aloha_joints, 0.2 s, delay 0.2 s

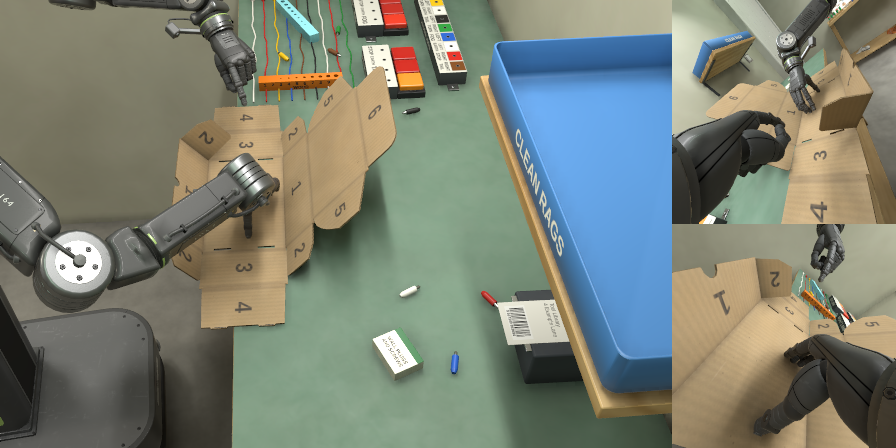R joints 43 40 -58 88 84 -58 -44, 504 -120 873, -3 5 -100, 26 96 4, 81, tips 13 -10 103, 18 88 105, 3 89 106, -10 90 102, -24 88 86. L joints 31 44 -37 101 86 -55 -41, 508 131 951, 12 -27 -95, -37 88 -30, 0, tips 27 -66 79, 24 -92 102, 4 -34 54, -8 -32 50, -18 -31 46. Torso joints 788. Base. Camera 478 -1079 1835, 13 68 -72, 98 -18 0
[0.536, 0.770, -0.640, 1.755, 1.495, -0.959, -0.719, 0.00, 0.027, -0.066, 0.079, 0.024, -0.092, 0.102, 0.004, -0.034, 0.054, -0.008, -0.032, 0.050, -0.018, -0.031, 0.046, 0.756, 0.695, -1.008, 1.533, 1.466, -1.012, -0.768, 1.00, 0.013, -0.010, 0.103, 0.018, 0.088, 0.105, 0.003, 0.089, 0.106, -0.010, 0.090, 0.102, -0.024, 0.088, 0.086, 0.788, 0.000, 0.000, 0.000]

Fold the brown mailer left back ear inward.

[0.595, 0.746, -0.595, 1.533, 1.624, -1.028, -0.926, 0.00, 0.027, -0.066, 0.080, 0.024, -0.093, 0.102, 0.004, -0.034, 0.054, -0.008, -0.031, 0.050, -0.018, -0.032, 0.047, 0.757, 0.685, -1.018, 1.518, 1.455, -1.017, -0.761, 1.00, 0.017, -0.006, 0.104, 0.018, 0.089, 0.104, 0.001, 0.093, 0.106, -0.010, 0.090, 0.102, -0.024, 0.088, 0.086, 0.788, 0.000, 0.000, 0.000]
